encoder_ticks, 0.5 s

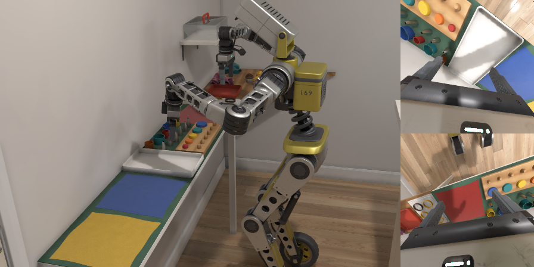R joints 109 34 -82 118 -68 98 -93, 330 -89 225, 0 0 -100, 0 100 0, 110. L joints 36 84 -21 112 96 -90 49, 393 383 158, 22 -19 -96, -37 89 -26, 110. Torso joints 385. Base. Camera -356 1864 856, 36 -84 -40, -93 -37 -4
3283,2432,1111,3386,1277,3167,985,110,2460,3007,1805,3317,3137,1028,2601,110,385,0,0,2048

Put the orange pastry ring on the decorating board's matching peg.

3283,2432,1112,3386,1277,3167,985,110,2703,2840,1534,3255,3011,1015,2591,110,386,0,0,2048
